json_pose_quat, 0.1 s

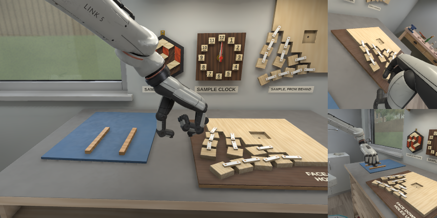R 353 -393 117, 1 6 -100, -8 -100 -6, 23, tips 24 35 154, 24 97 156, 9 61 105, -14 57 94, -30 55 84. Base. Camera -145 -185 389, 90 -28 -32, -30 -95 -1
{"arm": {"position": [0.353, -0.393, 0.117], "rotation": [0.028, -0.999, 0.039, -0.005], "gripper": 0.023, "thumb": [0.024, 0.035, 0.154], "index": [0.024, 0.097, 0.156], "middle": [0.009, 0.061, 0.105], "ring": [-0.014, 0.057, 0.094], "little": [-0.030, 0.055, 0.084]}, "base": [0.000, 0.000, 0.000]}

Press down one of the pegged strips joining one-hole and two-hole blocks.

{"done": true}
